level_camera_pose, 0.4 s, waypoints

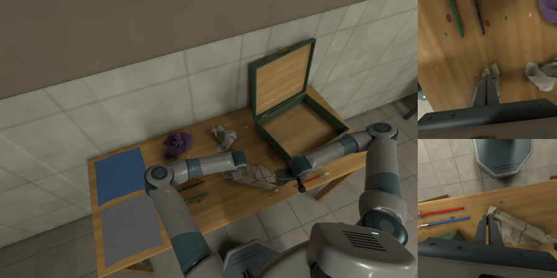R 332 1097 425, -4 99 10, -100 -4 -6, 7. L 71 1095 479, -7 98 18, -25 -19 95, 2. Base. Camera 1168, -3 84 54, 100 4 0
R583774356496599510400496494007 L518774370493598518475481595002 B500500500

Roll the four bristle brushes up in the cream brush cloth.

R581786348499600502402499483006 L515786362499600504469496595003
